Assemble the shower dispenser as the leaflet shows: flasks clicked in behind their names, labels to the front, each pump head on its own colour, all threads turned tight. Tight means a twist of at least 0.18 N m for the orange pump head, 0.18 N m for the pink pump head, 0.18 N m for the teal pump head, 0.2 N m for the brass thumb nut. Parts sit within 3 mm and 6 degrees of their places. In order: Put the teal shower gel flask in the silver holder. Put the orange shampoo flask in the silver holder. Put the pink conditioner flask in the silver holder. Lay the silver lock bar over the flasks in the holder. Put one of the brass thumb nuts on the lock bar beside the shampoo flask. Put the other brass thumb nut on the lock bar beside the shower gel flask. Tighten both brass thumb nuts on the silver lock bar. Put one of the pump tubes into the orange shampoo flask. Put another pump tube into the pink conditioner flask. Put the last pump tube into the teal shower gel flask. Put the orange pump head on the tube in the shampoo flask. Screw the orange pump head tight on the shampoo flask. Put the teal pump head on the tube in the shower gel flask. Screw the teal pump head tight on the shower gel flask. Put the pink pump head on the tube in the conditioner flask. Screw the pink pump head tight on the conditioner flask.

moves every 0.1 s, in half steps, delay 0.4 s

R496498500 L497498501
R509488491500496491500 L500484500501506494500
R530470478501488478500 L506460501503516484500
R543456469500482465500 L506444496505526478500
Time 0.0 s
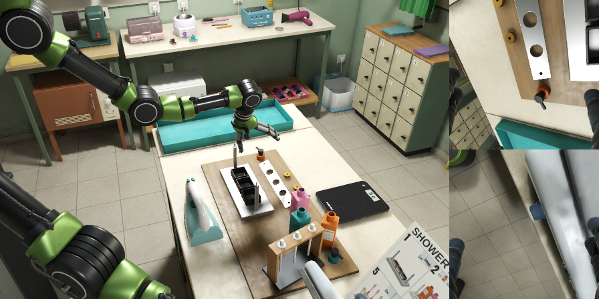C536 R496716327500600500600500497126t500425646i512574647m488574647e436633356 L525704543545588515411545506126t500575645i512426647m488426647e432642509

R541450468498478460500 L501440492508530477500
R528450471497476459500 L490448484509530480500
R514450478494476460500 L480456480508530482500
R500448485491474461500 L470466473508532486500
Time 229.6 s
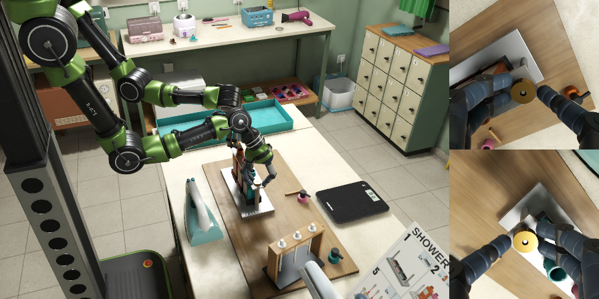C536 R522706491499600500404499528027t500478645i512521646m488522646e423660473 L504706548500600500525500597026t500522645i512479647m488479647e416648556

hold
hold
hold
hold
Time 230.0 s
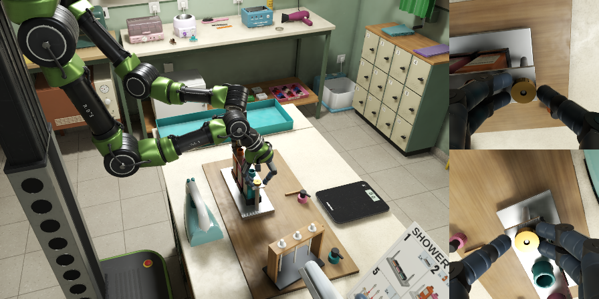C536 R522706491500600500400500501027t500478645i512521646m488522646e420660470 L504706548500600500489500599026t500522645i512479647m488478647e422643555

hold
R498500502
hold
R496500501
R496500501
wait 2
R498498502t500504500i500497500m500496500 Lt500496500i500504500m500505500
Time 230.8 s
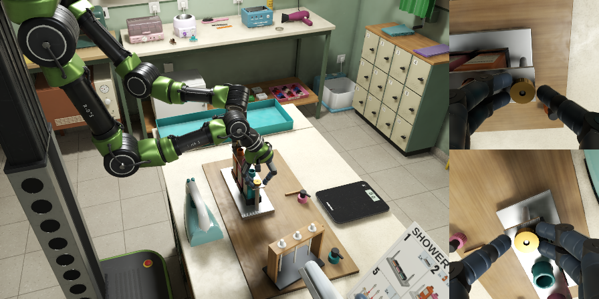C536 R522706491500600500400500501027t500478645i512521646m488522646e420661470 L504706549500600500488500599026t500522645i512479647m488478647e423642554

R498498502500502502500i500496500m500495500 L496498499i500505500
Rt500504500 L496498499500502500500t500496500i500505500m500506500
R498498502500510500500t500504500i500496500m500495500 L498496500500506500500t500496500i500505500m500506500
R498498502500540500500t500499500i500496500m500499500 L498498502500524500500t500501500i500506500m500506500
R496498501500576500500t500503499i500498499m500497499 L498498502500546500500t500496499i500503499m500503499
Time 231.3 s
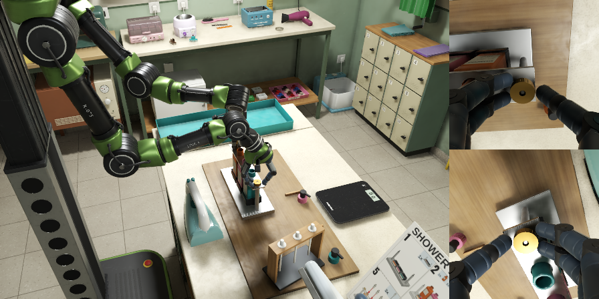C536 R522706491500600500400500501023t500479645i512520646m488520646e420661470 L504706548500600500488500599023t500521645i512480647m488480647e423642554

R496498501498604500500t500507497i500496498m500494498 L498498502500562500500t500492496i500505497m500505497
R498498502498616500500t500512496i500495498m500492497 L499498504500572500500t500487495i500507496m500506496
R498498502498618500500 L498498502500576500500i500508497
R498496502498616500500i500495498 L498496502500580498500m500507497
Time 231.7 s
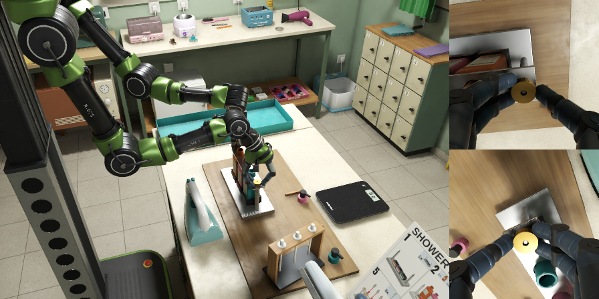C536 R522706490499600500401499514019t500481646i512517647m488518647e421660471 L504706548500600500495500600019t500520646i512484648m488485648e422643554

R496496501498612500500m500492497 L498496500500586498500t500490497i500509497
R496496501498608500500 L498496500498592498500
R496496501498604500500 L498498500498600498500
R498496502498594500500 L498498500498608498500
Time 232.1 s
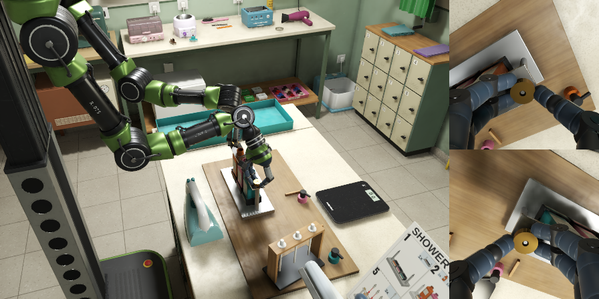C536 R521706490499600501430499572017t500482645i512516646m488517646e426658474 L504706548499600500536501593016t500518645i512484646m488484646e416648556

R498496502498566502500 L498496500498612498500
R498496502500536502500 L498496500498608498500t500491497i500508497m500506498
L498496500500578498500t500492498i500507498
hold
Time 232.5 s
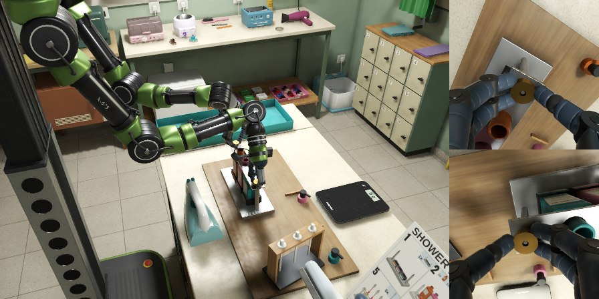C536 R521706490500600500486500599017t500482645i512516646m488517646e435654478 L504706548499600500579501561016t500518645i512484646m488484646e408653559

Lt500491497
Lt500490496i500509496m500506498
Li500510496m500506498
hold
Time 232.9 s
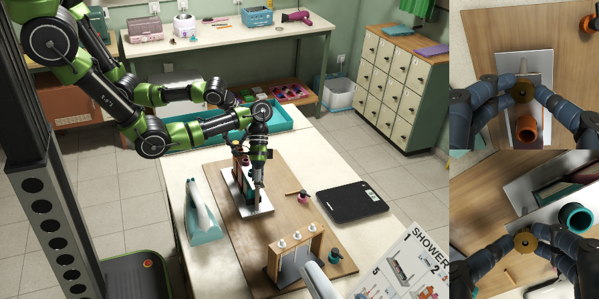C536 R521706490500600500508500600017t500482645i512516646m488516646e440652480 L504706548499600500600501510017t500518645i512483647m488485646e402656563

hold
hold
L497496503
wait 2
Rt500505498i500497499m500496498 Lt500495498i500505498m500503499
R498496502500494500500t500499500i500499500m500499500 L497496503500494500500t500501500i500501500m500501500
R498496502500466500500t500498500i500501500m500501500 L497496503500462500500t500501500i500499500m500499500
R498496502500436500500t500497500i500503500m500503500 L497496503500424500500t500502500i500497500m500497500
R498498502500412498500i500503500m500503500 L497496503500398500500t500503500i500497500m500497500
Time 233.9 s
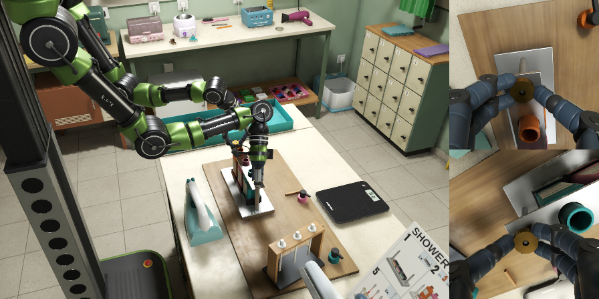C536 R521706490499600500508500600017t500482645i512516646m488517646e441652480 L504706548499600500600501506016t500518645i512483647m488485646e402656563

R498498500500402498500 L495498503500388498500i500497500
R498498500500394498500 L498498502502392498500t500501500
R498498500500390498500 L498498502502398498500
R498500502500384498500t500499500i500501500m500501500 L500496500502406500500
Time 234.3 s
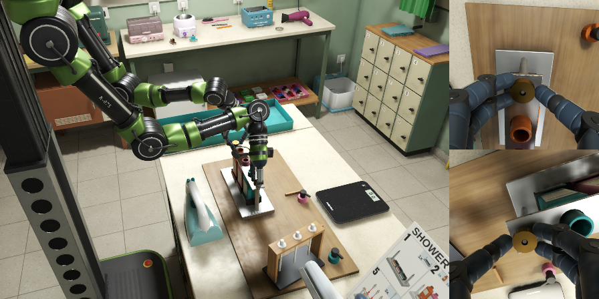C536 R521706491499600500486500599022t500479645i512518646m488519646e438653479 L504706548499600500595501532021t500520645i512481647m488482647e403655562

R498500502500382498500 L498498500502412500500m500499500
R498498502500382498500i500501500 L498498502502418500500
R500496502500388498500 L496498501502422500500t500501500m500498500
R500496500501420496500i500501500 L496498501502426500500
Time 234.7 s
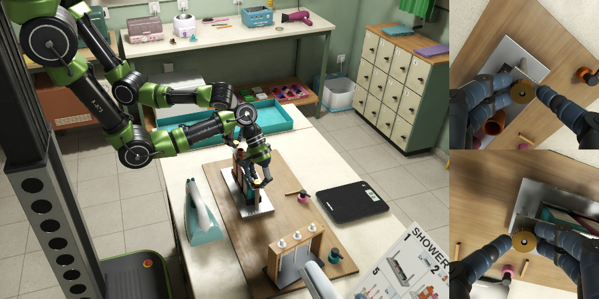C536 R521706491499600501431499572024t500478645i512520646m488520646e429657476 L504706549500600499558501581025t500522645i512479647m488481647e409652559

L496496501500432500500
R498498500500484498500 L497496503500452500500
L497498503
hold
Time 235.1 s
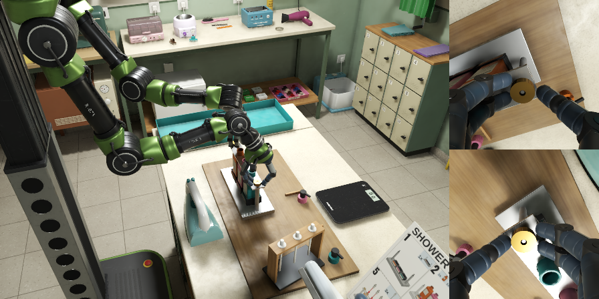C536 R521706491499600500401499513026t500478645i512521646m488521647e422660472 L504706548500600500514500599026t500522645i512479647m488479647e417647556

hold
hold
hold
L498498500500500500500
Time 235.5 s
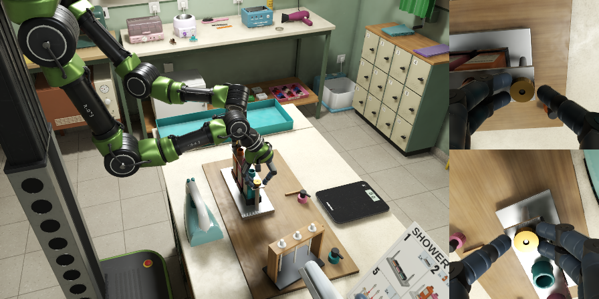C536 R522706491500600500400500501026t500478645i512521646m488521647e420660471 L504706549500600500487500599027t500523645i512479647m488479647e423643555

Rt500504500i500496500m500495500 Lt500496500i500506500m500506500
R498498502500502500500
Rt500504500m500495500 L498498500500502500500t500496500
Rt500504500i500496500m500495500 Lt500496500i500501499m500501499
R498498502500522500500t500499500m500500499 L498500502500514500500t500498499i500503499m500503499
R496500501498560500500t500501499i500501500m500499499 L498500502500536500500t500494498i500506498m500506498
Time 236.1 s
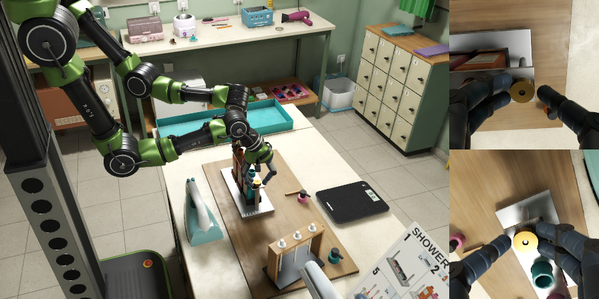C536 R522706491500600500400500501025t500478645i512521646m488520647e420660470 L504706549500600500487500599025t500522645i512480647m488480647e423642554

R496500499498594500500t500505498i500498499m500495498 L498500502498556500500t500490496i500509497m500509497
R498498500498612500500t500510497i500496498m500492498 L498498502498568500500i500509497
R498496500498616498500t500511496i500494498m500492498 L498498502500574500500t500492497i500508498m500506498
R498496502498618498500 L498498502500578498500t500491497i500509497m500506498
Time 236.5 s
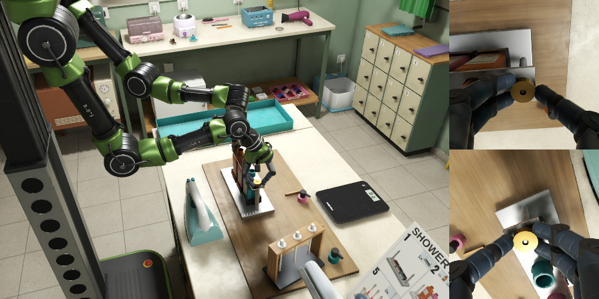C536 R522706491500600500400499504019t500481646i512517646m488517647e421660471 L504706548500600500489500599019t500519646i512482647m488483647e423642554

R496496501498602498500t500510497m500491497 L498498502500572498500m500506498
R498496502498576500500 L498498502500558498500
R498496502498554500500 L498498502500544498500
R498496502500540500500 L498498502500536498500
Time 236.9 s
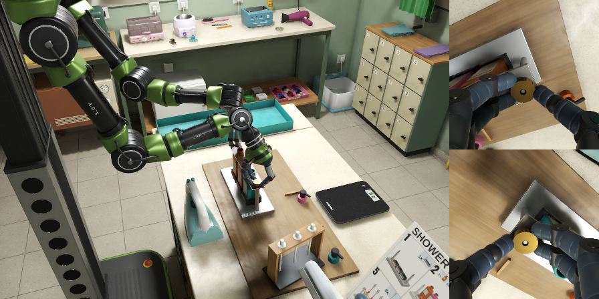C536 R521706490499600500419499559017t500482645i512516646m488517646e425659474 L504706548499600499525501597016t500518645i512483647m488485646e417647556

R496496501500536500500 L496498501500532500500
R496496501500534500500 L495498503500532500500t500491497i500512496m500504499
R498496502500534500500 L495498503498532500500
R500496502500534500500m500489496 L497498503498534500500
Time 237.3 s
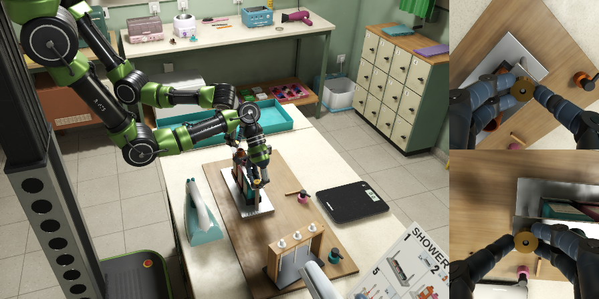C536 R521706490500600500457500590017t500482645i512516646m488516646e432656477 L505706548499600500558500582016t500518645i512482647m488486646e411651558

R500496502500534500500 L495498503500536500500
R500496502500534500500 L495500503500538500500
R500496502500534500500 L495500503500538500500
R498498502500494500500 L498498502500492500500
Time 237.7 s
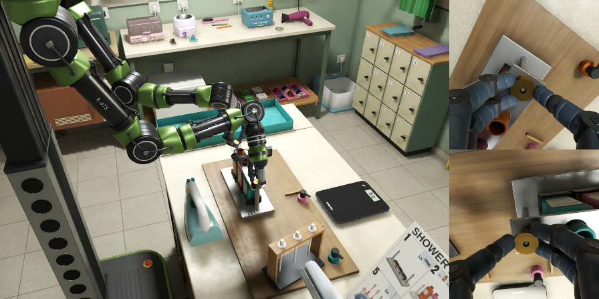C536 R521706490500600500477500597016t500483645i512515646m488517647e435655478 L505706548500600500572500569015t500518645i512482647m488487646e408652559

hold
hold
hold
hold
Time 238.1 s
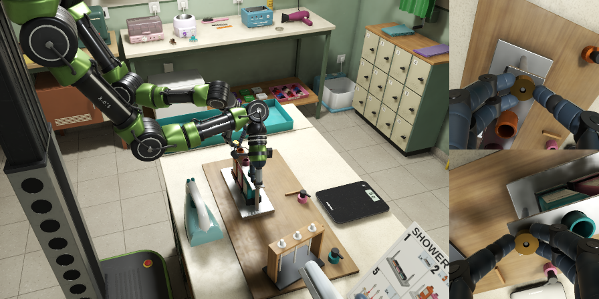C536 R521706490500600500496500600016t500483645i512515646m488517647e438653479 L505706548500600500585500552015t500518645i512482647m488487646e406654560

Rt500506498i500497499m500493498 L495500505t500494498i500508497m500502499
R500496502500494498500t500501500i500499500m500498500 L494500507500494498500t500499500i500502500m500501500
R500496502500470498500t500499500i500501500m500501500 L494500509500470498500t500501500i500499500m500499500
R500496502498442498500t500498500i500502500m500502500 L494500507500442500500t500503500i500498500m500498500
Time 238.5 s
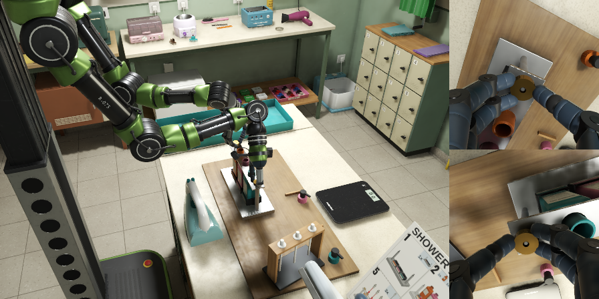C536 R521706490500600500488500599016t500483645i512516646m488517647e437654479 L505706548499600500580500560015t500517645i512482647m488487646e407653560

R500498502498422500500t500497500i500503500m500504500 L494500507500424500500t500504500i500497500m500497500
R499498504498412500500 L495500505500420500500i500497500
R497498503500406500500 L495498503500424500500t500501500m500499500
R498498502500400500500t500499500i500501500 L495498503500428500500t500499500m500500499
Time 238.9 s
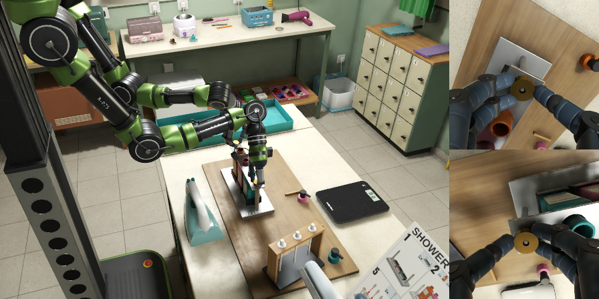C536 R521706490500600500479500598019t500481645i512517646m488518647e436654479 L505706548500600500575500567018t500519645i512481647m488485646e407653559

R498498500500398498500t500499500i500501500 L498498502500432500500
R498498500500398498500i500501500 L498498502502436500500
R498498502500398498500i500501500 L498498502502438500500
R500498502500402498500i500501500 L496498501500442500500
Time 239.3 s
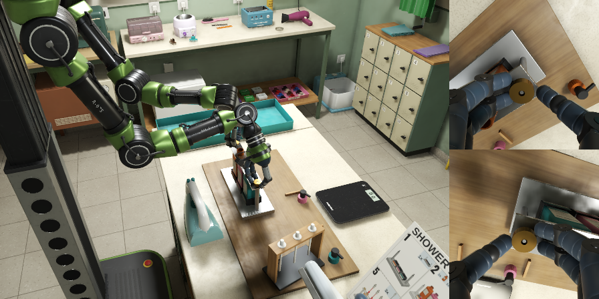C536 R521706491499600500433500575025t500479646i512519646m488522647e429657476 L504706549500600499538500593025t500522645i512478647m488481647e413650557

R500498502500430498500t500499500 L498498502500458500500m500502500
Ri500501500 L497498503m500501500
R498498502500486498500
R496498501 Lm500501500
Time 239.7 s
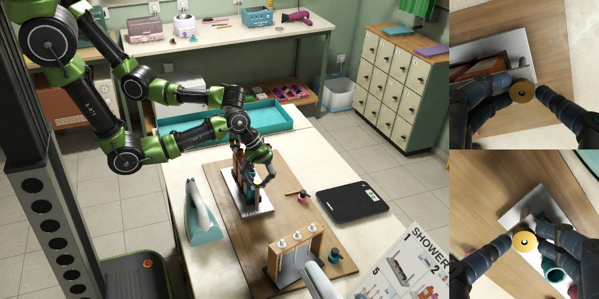C536 R521706491499600500403499524026t500478646i512520646m488522647e422660472 L504706549501600500501500600023t500521645i512478647m488481646e419645555

L496498501
hold
hold
Lm500502500
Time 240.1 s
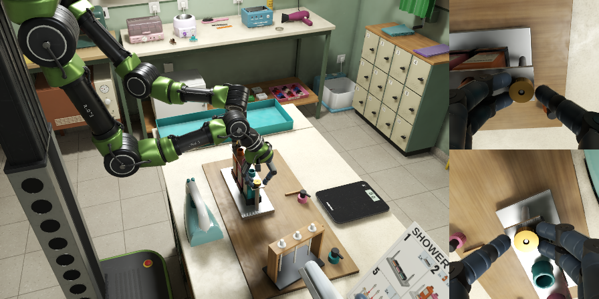C536 R522706491500600500400500500027t500477646i512521646m488522647e420661471 L504706549501600500487500599023t500521645i512478647m488481646e423643555

L498500500
Lm500502499
Lm500502499
Lm500502499
Li500499500
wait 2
Lt500496501i500506500m500499501
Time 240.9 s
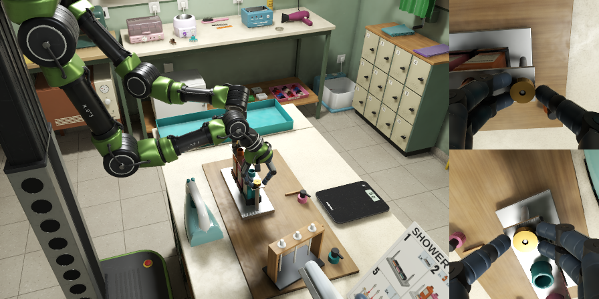C536 R522706491500600500400500500027t500477646i512521646m488522647e420661470 L504706548500600500487500599023t500521645i512478647m488483646e423642554

L496498501500502502500
Lt500496500
L496498501500506500500t500501500i500506500
L498498502498524500500t500495498i500504498m500503499
L498498502498546500500t500491497i500507497m500507498
L498500502500564500500i500506497
L498498502500572498500t500493498i500505498m500504499
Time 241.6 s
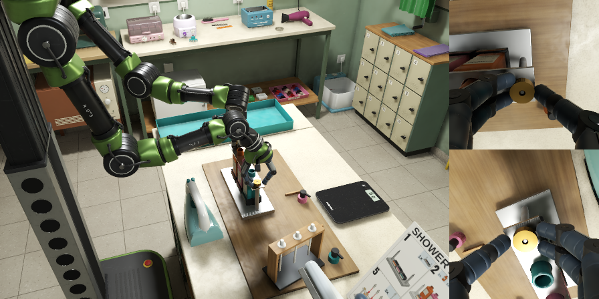C536 R522706491500600500400500500027t500477646i512521646m488522647e420661470 L504706549500600500488500599019t500518646i512482647m488481647e423642554

L498498502500576498500t500492497i500506498
L498498500500580498500t500491497i500507498m500505499
L496498499500586500500t500490496i500508497m500506498
L496498501500592500500t500489496i500509497
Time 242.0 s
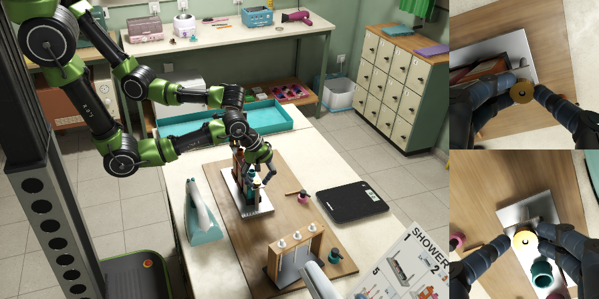C536 R522706491500600500400500500027t500477646i512521646m488522647e420661470 L504706549499600500514501599017t500517645i512483647m488483646e419645555

L498500502498602498500
L498500500498608498500
L496500499498614498500
L496498501500610498500
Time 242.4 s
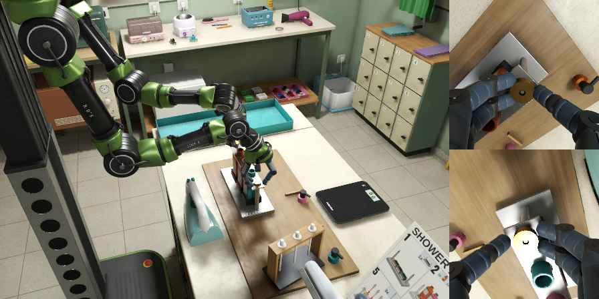C536 R522706491500600500400500500027t500477646i512521646m488522647e420661470 L504706548499600500558501582016t500517645i512483647m488484646e412650557

L498498500498578498500
L498498502498542498500
hold
hold
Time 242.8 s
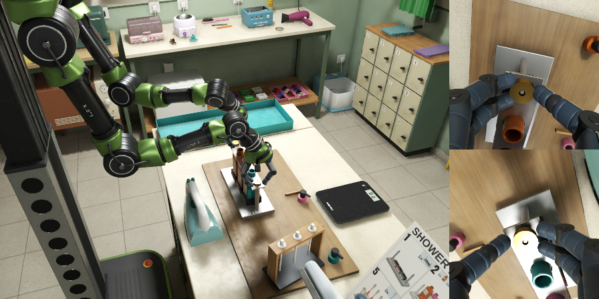C536 R522706491500600500400500500027t500477646i512521646m488522647e420661470 L504706548499600500595501532016t500517645i512484646m488484646e404655561

L497498503500502500500
hold
hold
R498498502
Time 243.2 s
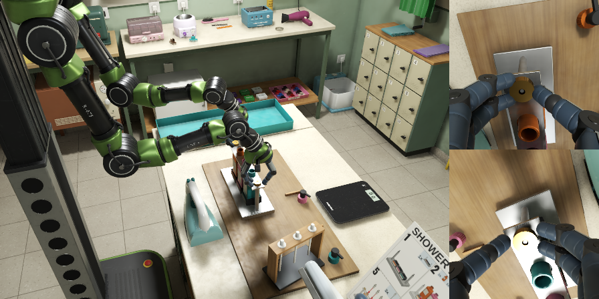C536 R522706491500600500400500500027t500477646i512521646m488522647e420661470 L505706548500600500600500507016t500517645i512482647m488484646e402656563

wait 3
Lt500494498i500506498m500503499
L495500505500492500500t500499500i500501500m500501500
L495500505500460500500t500501500i500499500m500499500
L495500505500424502500t500502500i500498500m500498500
L495500503500398502500t500503500i500496500m500497500
L497498503500388500500
L498498502502390498500t500501499m500498500
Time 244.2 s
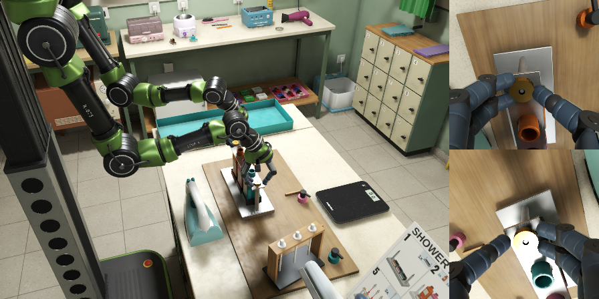C536 R522706491500600500400500500027t500477646i512521646m488522647e420661470 L505706548500600500600500507017t500517645i512482647m488484646e402656563

L498498502502402498500t500500499
L498496500502432498500
hold
L498498502
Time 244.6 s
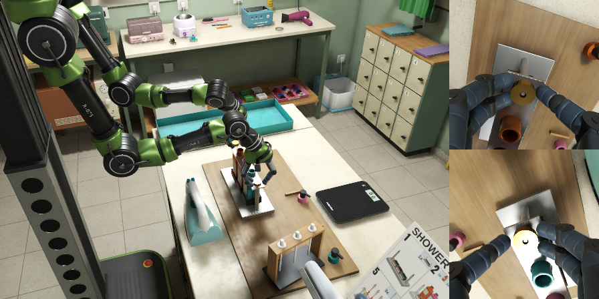C536 R522706491500600500400500500027t500477646i512521646m488522647e420661470 L504706549499600499584501554025t500522646i512479647m488481647e406654561

L498498502500496500500m500499500
hold
Lt500501501
hold
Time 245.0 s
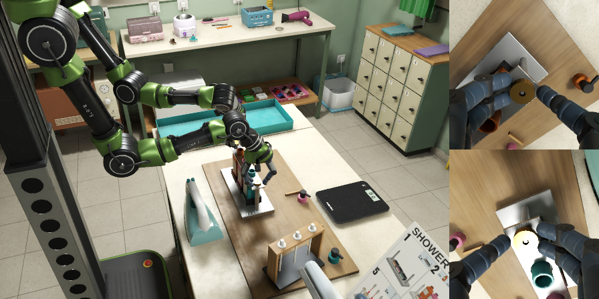C536 R522706491500600500400500500027t500477646i512521646m488522647e420661470 L504706548500600500552500585026t500522645i512478647m488480647e411651558

Rt500505500i500496501m500494500 Lt500496500i500506500m500505500
L498498502t500495500
Rt500505500i500495500m500494500 Lt500494500i500506500m500505500
Rt500505500i500494500m500494500 Lt500495500i500506500m500505500
Rt500500499i500494499m500499499 Lt500494498i500506498m500505498
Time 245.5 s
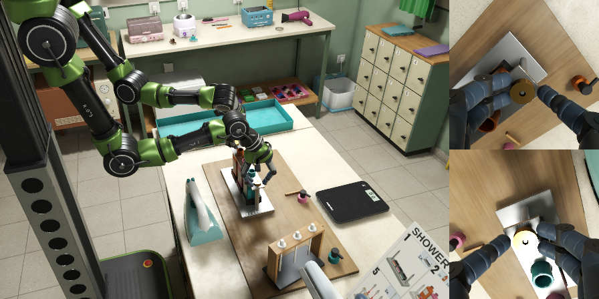C536 R522706491500600500400500500027t500477646i512521646m488522647e420661470 L504706548500600500551500586027t500523646i512478647m488479647e412650557

Rt500512495i500491496m500490496 Lt500482491i500515493m500514494
Rt500524488i500482492m500481491 Lt500472484i500523488m500523489
Rt500526487i500481491m500479491 Lt500470483i500524488m500524489
Rt500522490i500483493m500482493 Li500524489m500525489
L498496500500502500500m500525488
